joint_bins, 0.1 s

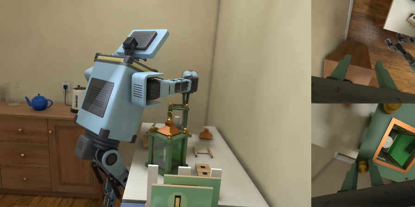R joints 113 7 -87 54 89 -93 148, 615 -57 219, 0 0 -100, -98 20 0, 24. L joints 137 62 -91 93 -76 111 -11, 468 401 390, 0 0 -100, -70 -72 0, 55. Torso joints 448. Base. Camera -795 -1133 622, 69 69 -24, 71 -70 5

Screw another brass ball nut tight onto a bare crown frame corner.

128 128 127 129 129 128 135 1 128 128 128 128 128 128 128 128 128 128 128 128
